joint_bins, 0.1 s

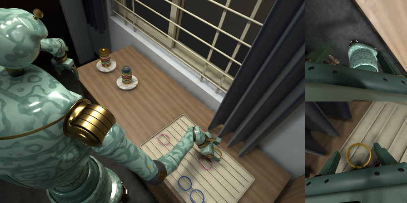R joints 8 38 7 74 13 -72 -87, 411 -674 44, 21 -70 -68, -96 -29 0, 84. L joints 80 60 -91 115 103 -94 95, 423 279 165, 1 0 -100, 17 -98 0, 110. Torso joints 319. Base. Camera -132 -501 980, 58 23 -78, 42 -90 5

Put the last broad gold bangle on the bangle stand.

129 128 127 125 126 131 129 195 128 128 128 128 128 128 128 255 128 128 128 128
